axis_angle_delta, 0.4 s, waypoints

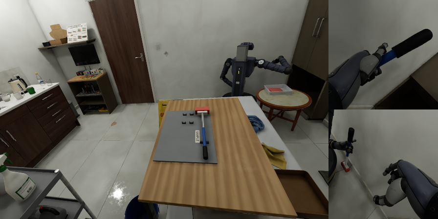R 355 -310 668, 6 9 -99, 55 83 10, 41, tips 15 8 124, 15 85 125, 7 43 74, -10 40 66, -21 39 60. L 337 -24 445, 45 -86 26, -83 -51 -25, 0, tips 65 -97 78, 23 -39 61, 6 -39 53, -12 -37 47, -28 -37 56. Base. Camera -2446 -568 1583, 62 59 -51, 61 -78 -14

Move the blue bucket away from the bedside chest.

right position: 0.0 0.0 0.0; rotation: 0.45 0.82 0.36 0.1; gripper: 4.2; thumb: 0.0 0.0 0.0; index: 0.0 0.0 0.0; middle: 0.0 0.1 -0.1; ring: 0.0 0.1 0.0; little: 0.1 0.0 -0.1
left position: 3.6 0.3 0.0; rotation: 0.43 0.02 -0.90 0.9; thumb: -0.1 0.0 0.1; index: 0.0 -0.2 -0.2; middle: 0.0 -0.4 0.0; ring: -0.1 -0.3 -0.1; little: -0.1 -0.3 -0.3
base: 0.0 0.0 0.0
